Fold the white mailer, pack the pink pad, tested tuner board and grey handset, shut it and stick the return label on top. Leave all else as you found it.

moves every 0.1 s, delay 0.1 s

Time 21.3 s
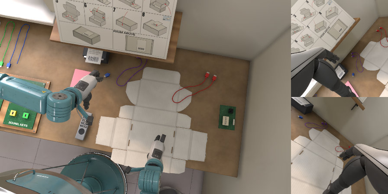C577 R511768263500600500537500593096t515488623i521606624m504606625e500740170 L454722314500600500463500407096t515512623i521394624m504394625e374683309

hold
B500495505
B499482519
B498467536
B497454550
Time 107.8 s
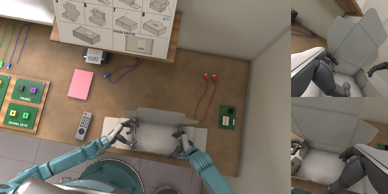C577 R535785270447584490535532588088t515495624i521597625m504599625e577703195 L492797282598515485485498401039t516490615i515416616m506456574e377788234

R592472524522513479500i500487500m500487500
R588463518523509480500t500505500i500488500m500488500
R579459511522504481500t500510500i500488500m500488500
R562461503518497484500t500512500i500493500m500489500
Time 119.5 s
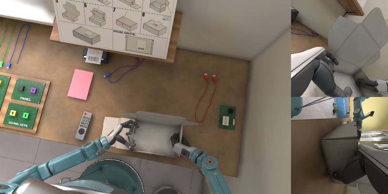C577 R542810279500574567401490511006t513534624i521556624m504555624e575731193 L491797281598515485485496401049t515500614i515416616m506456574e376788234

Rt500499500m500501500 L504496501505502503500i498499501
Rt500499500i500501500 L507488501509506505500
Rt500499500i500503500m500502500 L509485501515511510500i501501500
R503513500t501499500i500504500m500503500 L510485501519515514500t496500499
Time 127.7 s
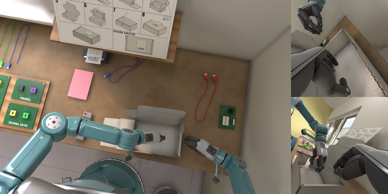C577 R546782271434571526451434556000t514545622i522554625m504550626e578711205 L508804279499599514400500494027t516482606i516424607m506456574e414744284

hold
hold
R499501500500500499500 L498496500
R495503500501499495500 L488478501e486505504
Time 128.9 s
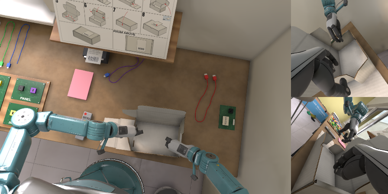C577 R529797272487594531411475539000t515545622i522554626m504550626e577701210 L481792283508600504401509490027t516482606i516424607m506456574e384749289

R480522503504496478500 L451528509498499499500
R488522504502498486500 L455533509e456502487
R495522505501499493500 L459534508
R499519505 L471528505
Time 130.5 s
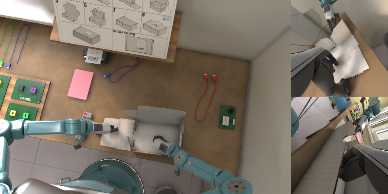C577 R521812275512593536406499533000t513540623i521547623m504550626e575711226 L454817287510600502401510488028t516484607i516424607m506456574e356755279

hold
Rt501503499i502508503m500499499
hold
Rt500502499 L505502500t501497499
L503500501
L502498501500500498500
L502494501500500496500t501497499
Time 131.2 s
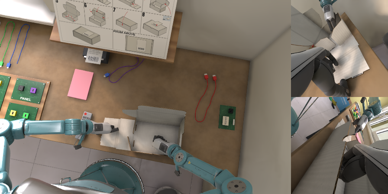C577 R521812276512593536406499533000t512540623i522547623m504550625e575711226 L454817287509600502401509489028t516484607i516424607m506456574e356755279

Ri502508503 L503489500500500492500
Rt500502499 L504484500501500486500t500497498
L506480500502500481500
Ri502509504 L509479499502500481500
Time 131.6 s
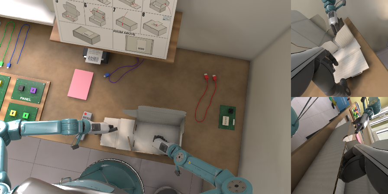C577 R521812276512593536406500533000t512540622i522547622m504549625e575711226 L455813287520598502403521489028t516483607i516424607m506456574e352755277

L512479499502500484500
Rt500502499 L516482499501500491500t501498499
L519485498500500498500
L522486497499500505500t501499500
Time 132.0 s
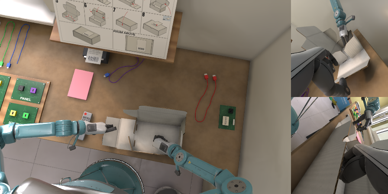C577 R521812276512593536406500533000t512539622i521545622m504549625e575711226 L458804287540591505409541490026t516481606i516424607m506456574e348755274

L524485497498500509500t501500500
Rt501502499 L528478497499500509500
L531471497499500508500t500502500
Ri503511504 L535471497499500506500t499502501
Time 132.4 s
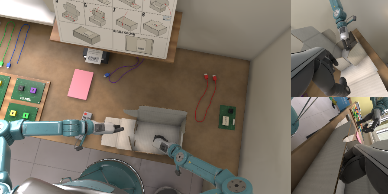C577 R521812276512593536406500533000t511539622i521545622m504549625e575711226 L467797286531595503406531490025t517480606i516424607m506456574e358756279

L539476496500500506500
L543482495500499506500e551489514
L546488495499499506500
Rt500502500 L547495495499500507500
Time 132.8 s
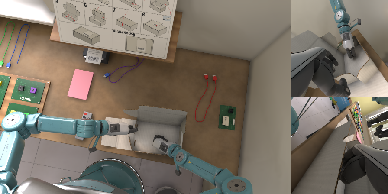C577 R521813276512593536406500533000t512539622i522545621m504549625e575711227 L482786284522598503403522489027t516482607i516424607m506456574e377752287

Ri502511505 L541497495499500506500
L516492499500500504500
L491485501
L480481499
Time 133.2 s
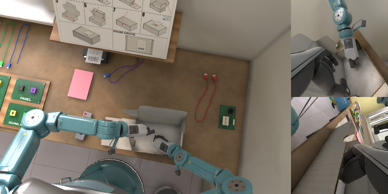C577 R522813276512593536406500533000t511539622i521546621m504549625e575711227 L497783282513599501402514489027t516482607i516424607m506456574e395748288

L482482495
L490490496
hold
hold
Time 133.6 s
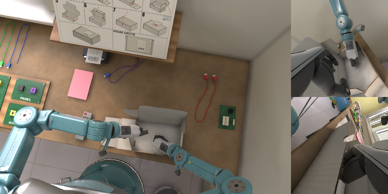C577 R521813276512593536406500533000t511539622i521545621m504549625e575711226 L489777280514599502402514489027t516482607i516424607m506456574e389745290

Ri503511505
hold
L501503500500501500500
L499512495500504498500
L496524490500506497500
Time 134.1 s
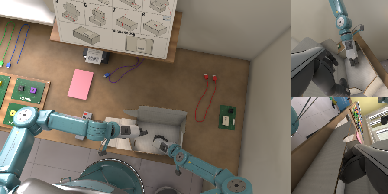C577 R521813276512593536406500533000t511539622i522545621m504549625e575711226 L489777280514599502402514490027t516482607i516424607m506456574e389745290

L494538486500509496500
L494547486500510495500
L496547490500507497500
L499540496
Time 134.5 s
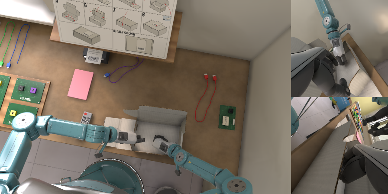C577 R521813276512593536406500533000t511539622i522545621m504549625e575711226 L487794274520598500402520502027t516482607i516424607m506456574e383754286

L501530500e499509494
L504520501
L515510504
L526504505
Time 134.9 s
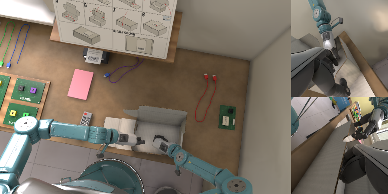C577 R521813276512593536406500533000t511539622i522545621m504549625e575711226 L488805274520598500402520503027t516482607i516424607m506456574e382759283

L524500503
L516500500
hold
L502501501
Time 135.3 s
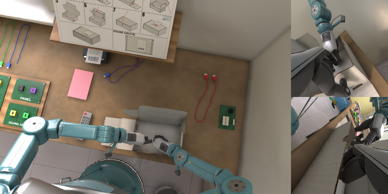C577 R521813276512593536406500533000t511539622i522545621m504549625e575711227 L496805274520598500402520503027t516483607i516424607m506456574e391759282

L495501502
L490501502
L488500502
L488496501
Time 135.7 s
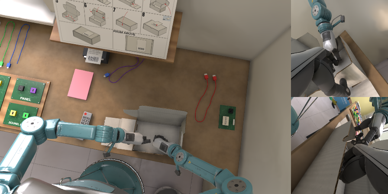C577 R521813276512593536406500533000t511539622i522545621m504549625e575711227 L493805275520598500402520503027t516483607i516424607m506456574e389759282

L492477501
L495463502
L491475505499499500500
L480496509499498500500
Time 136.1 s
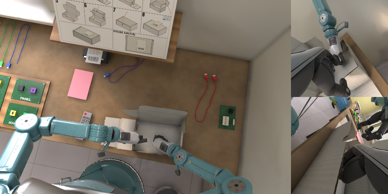C577 R521813276512593536406500533000t511539622i522545621m504549625e575711227 L489794275521598500402521503027t516483607i516424607m506456574e385756285

L463509515500496501500
L450513520500495501500e449495496
L443515523500494501500
L443517523499494501500
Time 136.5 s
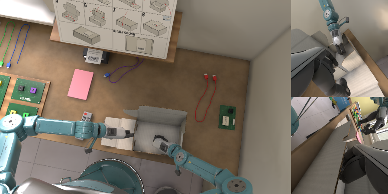C577 R521813276512593536406500533000t511539622i522545621m504549625e575711226 L472798282520598501402520497027t516483607i516424607m506456574e370754284

L453521518499495502500
L466521514500496502500
L483514508500498501500
hold
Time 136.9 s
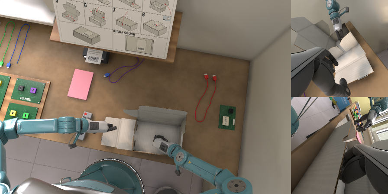C577 R521813276512592536406500533000t511539622i522545621m504549625e575711226 L453805288519598502402519490027t516483607i516424607m506456574e351752279

L501501501
hold
L501503501
L500514501
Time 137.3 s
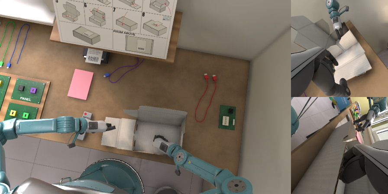C577 R521813276512593536406500533000t511539622i522545621m504549625e575711227 L453806288519598502402519490027t516483607i516424607m506456574e350752278

L500524501
L500522501
L502515500
L507508500
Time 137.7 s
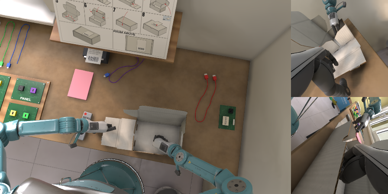C577 R521813276512593536406500533000t511539622i522545621m504549625e575711227 L453814289518598502402519490027t516483607i516424607m506456574e351754277

L511502499
L509497500
L506493500500500499500
L505489500500500497500
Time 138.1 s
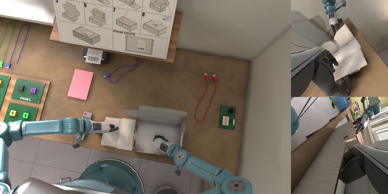C577 R521813276512593536406500533000t511539622i522545621m504549625e575711227 L456814288519598502402519490027t516483607i516424607m506456574e354756277

L506486500500500494500
L510483500501500493500
L513483499501500493500
L515484498500500495500t501500500
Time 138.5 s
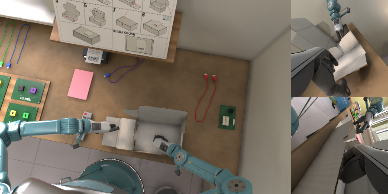C577 R521813276512592536406500533000t511539622i522545621m504549625e575711227 L459807288527596503404527490027t516483607i516424607m506456574e353756277

L516486499500500497500
L514487499500500500500
L514485499500500502500
L519476498e518494513
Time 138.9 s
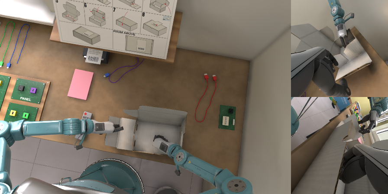C577 R521813276512593536406500533000t511539622i522545621m504549625e575711227 L465801287530595503405530490028t516483607i516424607m506456574e356757278

L527468497500500503500t500499499e527492517
L535469496499500504500e537492517
L540476495499500505500e545493515
L543483495500500506500e551492513
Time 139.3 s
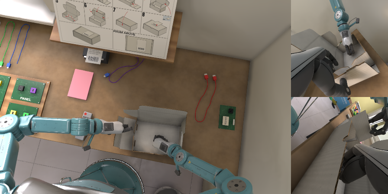C577 R521813276512593536406500533000t511539622i522545621m504549625e575711227 L477789285526597502404526490027t517482606i516424607m506456574e367754284

L546489495500500507500e555491509
L548495494499499507500e556490504
L541497495499499506500
L516492498t499501500
